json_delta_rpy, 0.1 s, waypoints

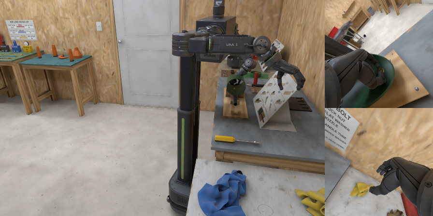R 461 -437 1251, 21 0 -98, 98 1 21, 45, tips 12 11 105, 18 67 105, 3 68 105, -11 68 102, -23 70 92. L 127 341 943, 1 0 -100, 96 28 0, 3, tips 15 -27 91, 15 -48 92, 5 -37 53, -9 -34 48, -18 -35 44. Base. Camera 408 -1439 1595, -41 80 -43, 90 44 -3

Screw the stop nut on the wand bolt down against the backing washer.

{"right": {"position": {"x": 0.2, "y": 0.2, "z": 0.0}, "grip": 0.54, "thumb": {"thumb_x": 0.0, "thumb_y": -0.9, "thumb_z": 0.0}, "middle": {"middle_x": 0.0, "middle_y": -0.1, "middle_z": 0.0}, "ring": {"ring_x": 0.0, "ring_y": -0.2, "ring_z": 0.0}, "little": {"little_x": 0.0, "little_y": 1.0, "little_z": 0.0}}, "left": {"position": {"x": 0.2, "y": 0.8, "z": -1.1}, "rotation": {"roll": 0.0, "pitch": 0.1, "yaw": 21.9}, "grip": 0.08, "thumb": {"thumb_x": 0.8, "thumb_y": 3.3, "thumb_z": -0.1}, "index": {"index_x": 0.7, "index_y": -2.1, "index_z": -0.2}, "middle": {"middle_x": 0.0, "middle_y": 0.0, "middle_z": -0.1}, "ring": {"ring_x": 1.2, "ring_y": 1.1, "ring_z": 0.2}, "little": {"little_x": 0.4, "little_y": 0.6, "little_z": 0.5}}, "base": {"forward": 0.9, "left": 0.3, "turn_left": 0.0}}
